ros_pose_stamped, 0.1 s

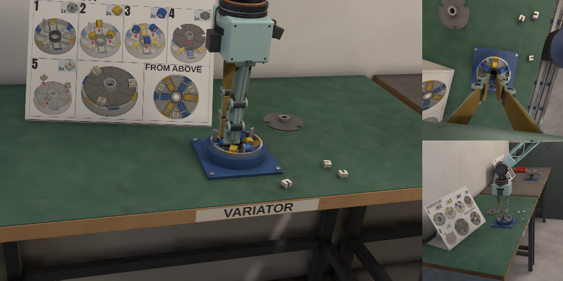R 858 300 66, 0 0 -100, -100 0 0, 19. Camera -11 604 529, 84 -26 -47, -25 -96 7
pose: {position: {x: 0.8584, y: 0.2998, z: 0.0660}, orientation: {x: -0.708, y: 0.706, z: 0.000, w: 0.001}}
gripper: {position: 0.0190}

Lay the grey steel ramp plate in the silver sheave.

pose: {position: {x: 0.8584, y: 0.2999, z: 0.0662}, orientation: {x: -0.708, y: 0.706, z: 0.000, w: 0.001}}
